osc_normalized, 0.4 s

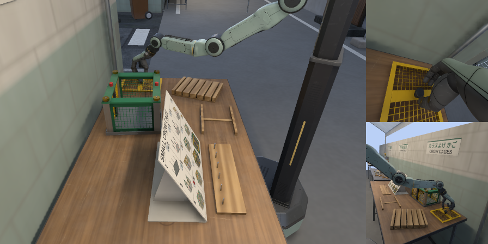R 862 101 76, 1 0 -100, 100 -4 0, 44, tips 19 25 148, 31 87 150, 8 88 150, -13 49 79. Base. Camera -108 1321 737, 40 -74 -55, -87 -49 3

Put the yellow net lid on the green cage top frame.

[0.002, 0.007, -0.148, 0.000, 0.000, 0.000, 0.24, 0.000, 0.000, 0.000, 0.000, 0.000, 0.000, 0.000, 0.000, 0.000, 0.000, 0.000, 0.000, 0.000, 0.000, 0.000]
